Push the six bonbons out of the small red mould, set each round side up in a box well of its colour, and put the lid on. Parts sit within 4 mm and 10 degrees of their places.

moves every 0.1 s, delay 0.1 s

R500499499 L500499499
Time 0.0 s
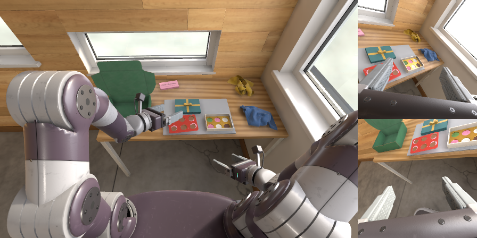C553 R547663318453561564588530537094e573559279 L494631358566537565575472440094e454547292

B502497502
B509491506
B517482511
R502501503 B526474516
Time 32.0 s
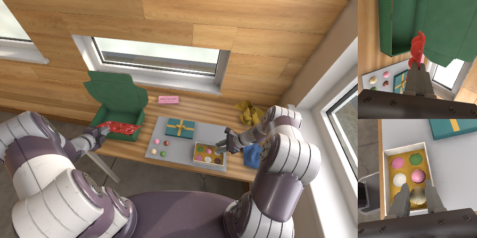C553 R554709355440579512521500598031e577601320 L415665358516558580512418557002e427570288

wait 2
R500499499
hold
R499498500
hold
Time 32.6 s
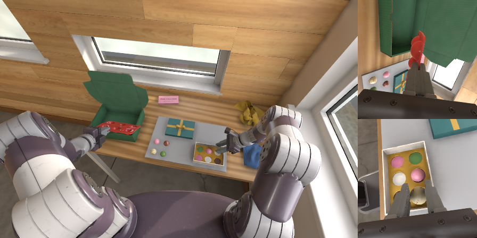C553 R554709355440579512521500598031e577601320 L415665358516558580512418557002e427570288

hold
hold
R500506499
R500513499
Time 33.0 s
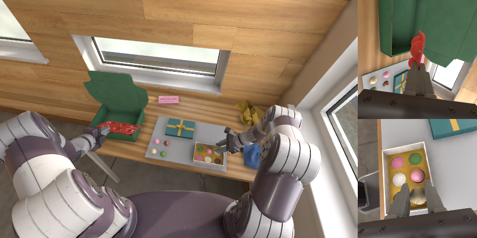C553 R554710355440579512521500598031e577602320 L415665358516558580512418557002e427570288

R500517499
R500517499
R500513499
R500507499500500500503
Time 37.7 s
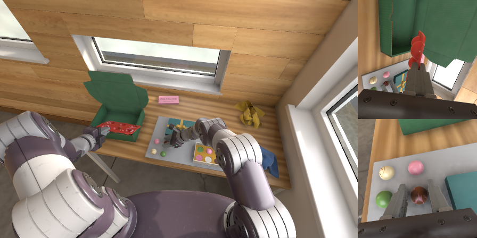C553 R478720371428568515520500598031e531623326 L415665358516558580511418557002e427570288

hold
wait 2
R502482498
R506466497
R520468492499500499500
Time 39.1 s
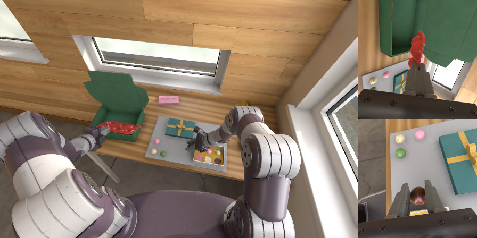C553 R518708356434574514520500598031e555601322 L415665358516558580511418556002e427570288

R549500479499500497500
R549500480499500497500
R549500480499500496500
R549500479499500496500
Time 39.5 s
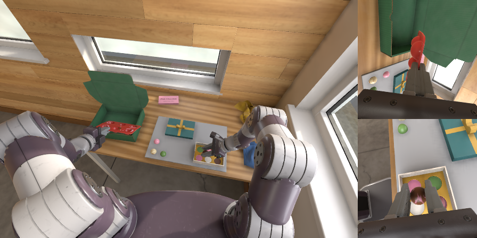C553 R539708347438577514521499598031e569598318 L415665358516558580511418557002e427570288

R544500481499499497500
R527500488499499498500
R510499495
R502499499499500499500
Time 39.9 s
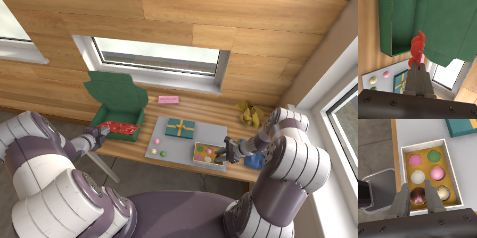C553 R551709342440579513520500598031e577598315 L415665358516558580512418557002e427570288

hold
hold
R500506499e502505505 Le500500499
R500513499
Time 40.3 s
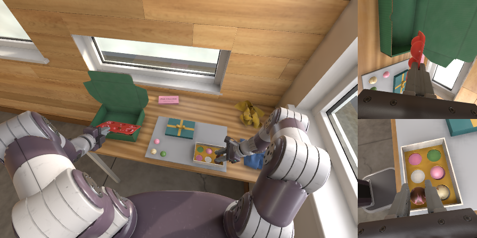C553 R552710342440579512520500598031e578598316 L415665358516558580511418557002e427570288

R500517499
R500517499
R500513499
R500507499501500500503
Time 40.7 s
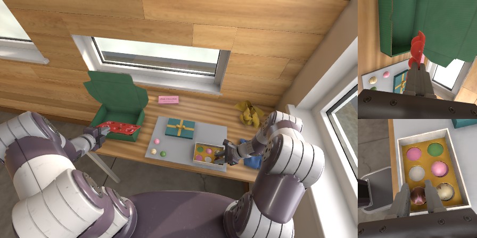C553 R551717342440579512520501598031e578605317 L415665358516558580512418557002e427570288

R500503499
hold
R500500500
hold
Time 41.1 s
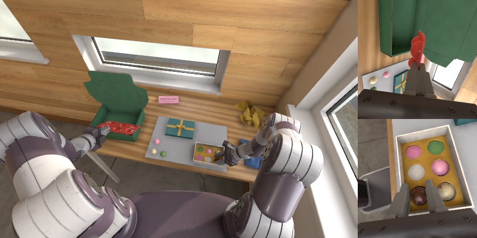C553 R551718342440579512520500598034e578606317 L415665358516558580512418557002e427570288

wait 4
R500499499
hold
hold
R500484499
R497471499
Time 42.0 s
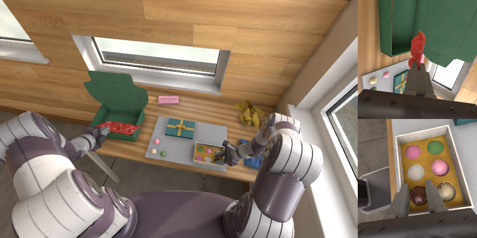C553 R551716342440579512520500598034e578604317 L415665358516558580512418557002e427570288

R482473501500500501500
R466482504500500502503
R455491506500500503500
R450497506500500503500
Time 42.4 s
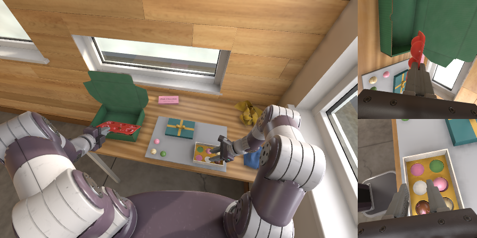C553 R539708344439578512520500598037e569596318 L415665358516558580512418557002e427570288

R448499507501500504500
R448500506501500504500
R449500507501500504500
R449500507501500504504
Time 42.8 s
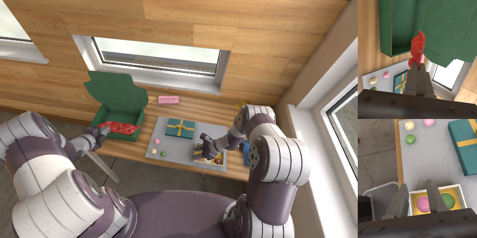C553 R516708347435575513520501598037e553598320 L415665358516558580511418557002e427570288

R448500507502500504500
R449500507502501503500
R449500507501501503500
R449500507501500504500
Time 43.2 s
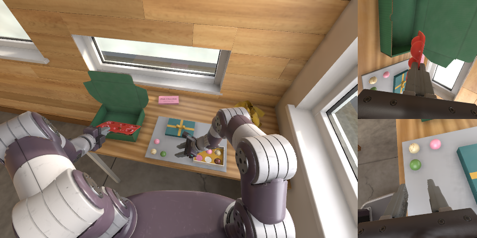C553 R493708351432572514520500598041e537602320 L415665358516558580511418557002e428570288

R448500507501500504500
R452500507501500504503
R471499504
R491499501
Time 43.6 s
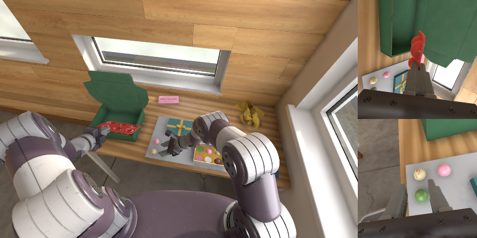C553 R474709353429569514520501598044e526606319 L416666358516558580511418557002e428570288

R500499500
hold
hold
hold
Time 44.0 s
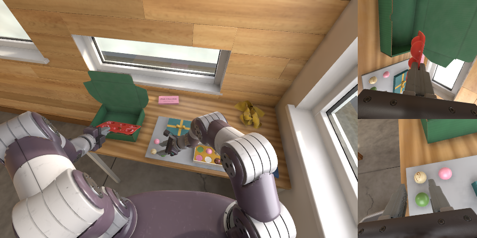C553 R473709354428568514520500598044e526606319 L415665358516558580511418557002e427570288

R502512499
R503524499
R503525500
R502521499
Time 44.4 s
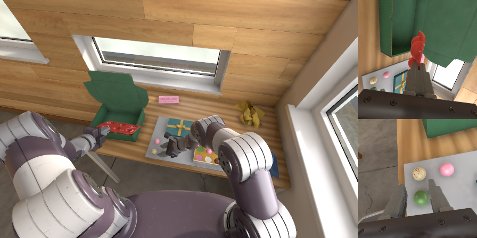C553 R474717354428568514520501598044e526614320 L415666358516558580511418557002e428570288

R501512499
R501504499501501500484
R501501499
hold
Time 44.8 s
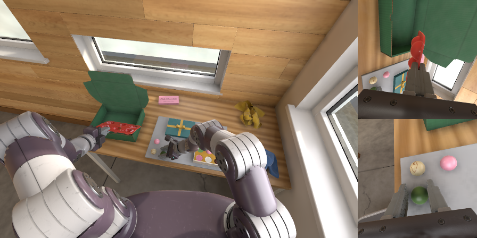C553 R474721354428568515521500598031e526618320 L415665358516558580511418557002e428570288

R501500499
hold
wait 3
R502482499
R506466500
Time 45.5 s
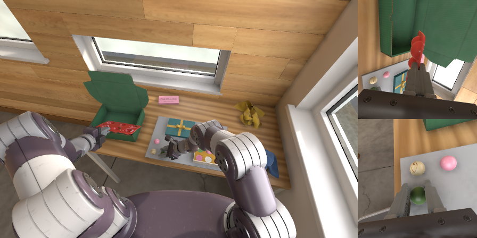C553 R474718354428568515521500598031e526615319 L415666358516558580511418557002e428570288

R520469501499499498500
R536480503499499497500
R546490505499500497500
R551497506499500496500
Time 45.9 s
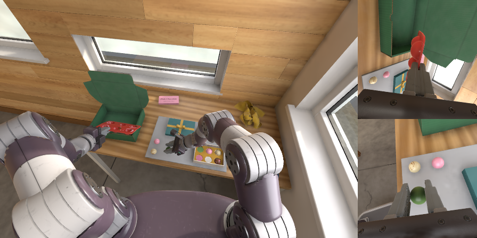C553 R488708355431571515520500598031e535604321 L415665358516558580511418556002e428570288

R552500505499500495500
R551500505499500495500
R552499505499500495500
R552500505498500495500
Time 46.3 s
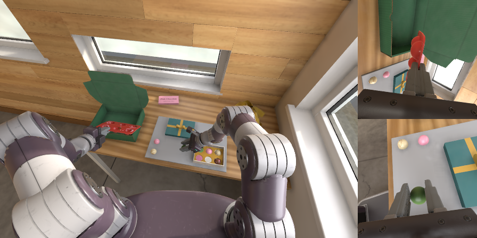C553 R510709358436575514520500598031e549601323 L415665358516558580511418557002e427570288

R552500506499500495500
R549500505499500496500
R531500503499500497500
hold
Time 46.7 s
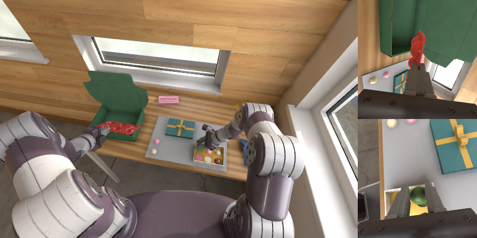C553 R529709360440579512520500598031e559600324 L415665358516558580512418557002e427570288

hold
hold
R499506498
R498513497
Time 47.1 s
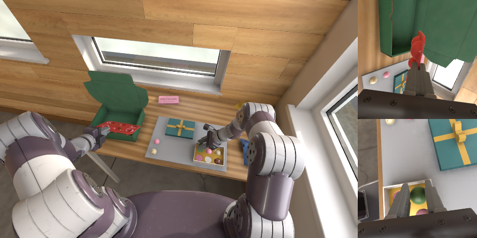C553 R529710360440579512520500598031e560601324 L415665358516558580511418557002e427570288

R499517498
R500517499
R500512499
R500507499501500500510
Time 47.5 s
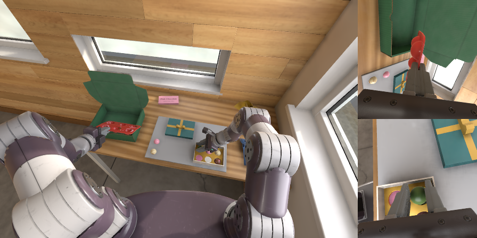C553 R528717360440579512520500598031e559608325 L415665358516558580511418557002e427570288

R500503499500500500503
R501500499500500500500
hold
hold
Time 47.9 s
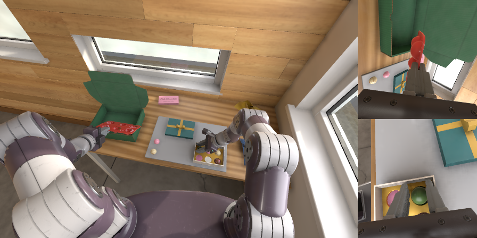C553 R528718360440579512520500598034e560609325 L415665358516558580511418557002e427570288

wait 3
R500485499
R497472500
R483473503500500501500
R467481507501500503503
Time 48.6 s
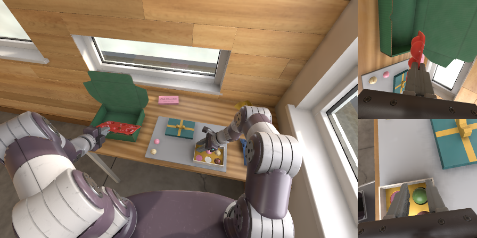C553 R527711360440579512521500598034e557601324 L415665358516558580512418557002e427570288

R456491509501500504500
R452498511501500504500
R450500511501500504500
R450500510501500505503
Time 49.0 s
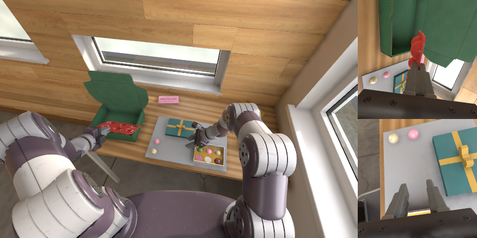C553 R507708365436576513520500598037e545603325 L415666358516558580511418557002e427570288

R450501510501500505500
R449501511502500505500
R449500511502500505500
R450500511501501505503
